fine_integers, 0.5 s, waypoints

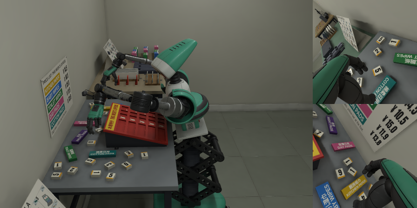R 528 -340 201, 0 0 -100, 87 50 0, 66, tips 15 6 124, 24 87 125, 6 87 125, -10 40 66, -21 39 60. L 538 260 167, -2 0 -100, -30 -95 1, 57, tips 15 -11 124, 23 -83 126, 6 -83 125, -10 -40 66, -21 -39 59. Base. Camera 196 1740 967, 0 -91 -41, -100 1 -2
52783,-33967,20075,15776,27167,-29,6585,1523,625,12430,2388,8686,12541,607,8734,12535,-1001,3986,6634,-2102,3875,5998,53794,26012,16722,31024,-4711,-278,5688,1490,-1077,12431,2347,-8260,12553,599,-8271,12488,-1030,-4046,6588,-2125,-3889,5950,0,0,0

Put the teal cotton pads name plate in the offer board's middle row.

55528,-33868,16234,4108,31119,32,5463,1524,1491,12382,2379,8050,12526,606,8103,12526,-1006,3990,6626,-2070,3877,5986,49617,25864,7715,31470,331,-181,5606,1514,-1122,12410,2349,-8255,12556,598,-8190,12512,-1039,-4051,6598,-2130,-3909,5965,28,0,5
